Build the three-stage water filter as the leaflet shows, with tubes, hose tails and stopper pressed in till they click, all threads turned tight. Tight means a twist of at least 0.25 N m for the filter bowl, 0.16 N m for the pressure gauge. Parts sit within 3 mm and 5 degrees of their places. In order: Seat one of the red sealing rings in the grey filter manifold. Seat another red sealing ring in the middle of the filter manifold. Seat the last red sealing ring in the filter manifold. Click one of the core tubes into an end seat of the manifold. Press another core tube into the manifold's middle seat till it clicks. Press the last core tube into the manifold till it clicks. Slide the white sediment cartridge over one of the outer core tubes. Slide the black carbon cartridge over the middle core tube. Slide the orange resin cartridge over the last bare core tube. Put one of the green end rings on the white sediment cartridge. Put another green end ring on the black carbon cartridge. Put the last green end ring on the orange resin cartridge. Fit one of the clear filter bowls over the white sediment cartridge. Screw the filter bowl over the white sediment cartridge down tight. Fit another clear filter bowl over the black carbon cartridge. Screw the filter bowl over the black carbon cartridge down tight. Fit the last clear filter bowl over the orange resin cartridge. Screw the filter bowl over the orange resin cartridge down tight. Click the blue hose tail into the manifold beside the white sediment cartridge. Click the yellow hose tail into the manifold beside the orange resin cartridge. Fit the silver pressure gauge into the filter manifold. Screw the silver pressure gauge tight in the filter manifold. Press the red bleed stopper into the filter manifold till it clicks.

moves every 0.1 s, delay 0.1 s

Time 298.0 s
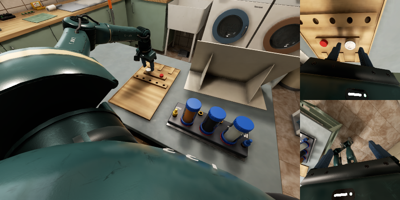C550 R614562213500600500531500405110e590498143 L502622415513598515427500568054e449544351 E550549

L500513500
L500509500
L500504500
L500501500
hold
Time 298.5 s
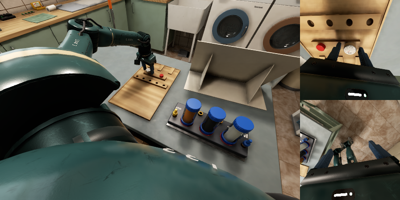C550 R614562213500600500530500405110e590498143 L502626415514598515427500568054e450546351 E550549

L500500500500500500473
hold
hold
hold
hold
hold
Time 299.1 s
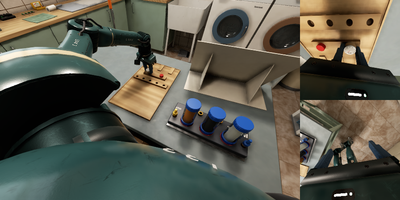C550 R614562213500600500530500405110e590498143 L502626415514598515427500568034e450546351 E550549

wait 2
L500493500
L501486499500501500500
L506481492500506500500
L511481481499514500500
L520485468500525500500
L527490457500533500500
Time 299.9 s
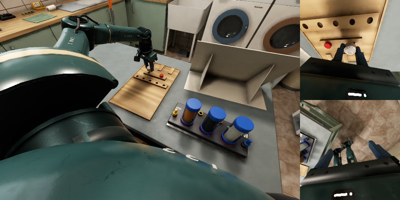C550 R614562213500600500530500405110e590498143 L505618409515598512437500578034e446543350 E550549

L532493451499538500500
L532495450499539500500
L533496451499539500500
L533496452499539500500
L534495453499539500500e516497505
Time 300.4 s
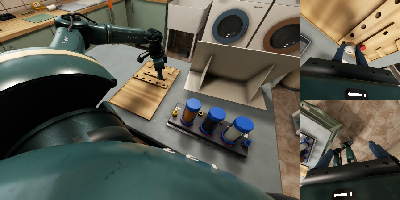C550 R614562213500600500530500405110e590498143 L522615384519598500501500600034e447543350 E550549

L535495453499539500500e521495506
L536495454500539500500
L535496455500539500500
L536495456499539500500
L537495457499538500500
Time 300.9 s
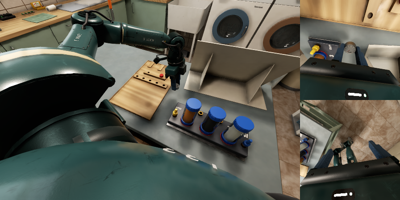C550 R614562213500600500530500405110e590498143 L540612360514598487566500575034e461542354 E550549

L539495458499539499500
L539496459499539499500
L539495460500539500500
L540495461500539500500e554497491
L541495462500538499500
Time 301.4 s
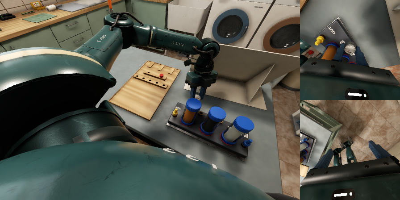C550 R614562213500600500530500405110e590498143 L560610338502598480599501514034e487542352 E550549

L541496463500538499500
L538500467500535500500
L532506473500529500500
L519511483500518500500
L508513493500508499500
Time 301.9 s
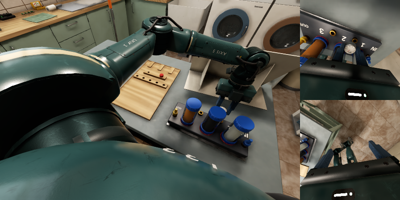C550 R614562213500600500530500405110e589498143 L579610321490598482589500455034e511544342 E550549

L501509500
L500504501
hold
hold
hold
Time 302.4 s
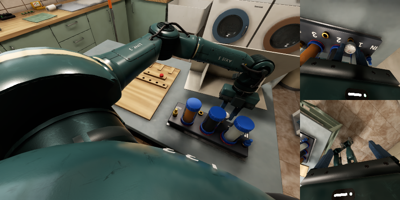C550 R614562213500600500530500405110e589498143 L580613320491598482587500452034e511545342 E550549

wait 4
L500503500
L499507500
L499509500500501501500
L500507500
L501505500500500500500
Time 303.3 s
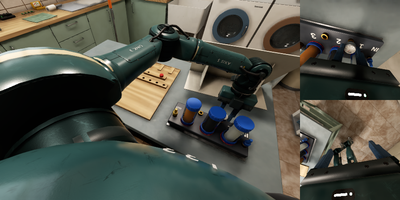C550 R614562213500600500530500405110e589498143 L579616320490598482587500451034e512546341 E550549

L500505500
L500505500500500500504
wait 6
L500504500
L500503501
hold
L501503500
hold
L501502500
L500502499
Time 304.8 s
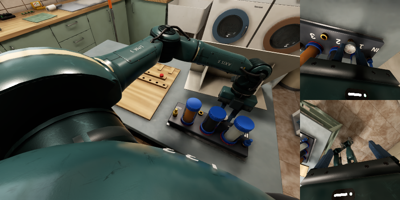C550 R614562213500600500530500405110e589498143 L579616320490598482587500451034e512547341 E550549

L500503499
hold
L499502499
hold
L498503500
hold
L499503501
hold
L499503502
L500503502
hold
L501503502
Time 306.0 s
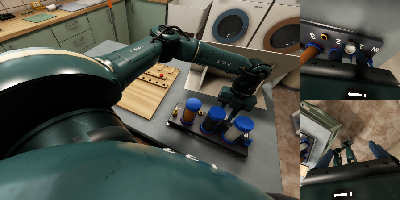C549 R614562213500600500530500405110e590498143 L580616320490598482587500451034e512547341 E550549

L502503502
hold
L502503501
L503503501
L503503500
L503503499
L502502499
L501502499
L500502499
L499502499
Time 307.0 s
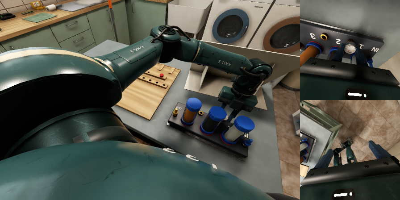C550 R614562213500600500530500405110e590498143 L579616320490598482587500451034e512547341 E550549

L498502499500501500500
hold
L498503500
L498503500500501500500
L498503499
L497503499
L496503499
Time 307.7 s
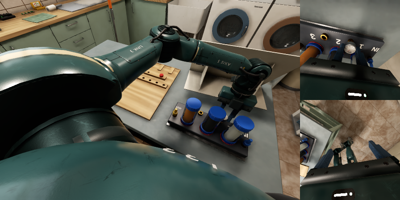C550 R614562213500600500530500405110e589498143 L579616320490598482587500450034e512547341 E550549

L495503499
L500500500500500500500
hold
hold
hold
